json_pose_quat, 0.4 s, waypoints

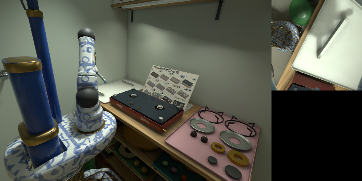R 327 418 125, 1 0 -100, 100 2 1, 142, tips 0 -109 127, 96 55 129, -95 55 129. Base. Camera -230 -605 527, 67 63 -38, 70 -72 4
{"arm": {"position": [0.327, 0.418, 0.125], "rotation": [0.004, 0.701, 0.713, 0.002], "gripper": 0.142, "thumb": [0.000, -0.109, 0.127], "index": [0.096, 0.055, 0.129], "middle": [-0.095, 0.055, 0.129]}, "base": [0.000, 0.000, 0.000]}

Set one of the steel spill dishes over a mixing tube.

{"base": [-0.001, -0.039, -0.002]}
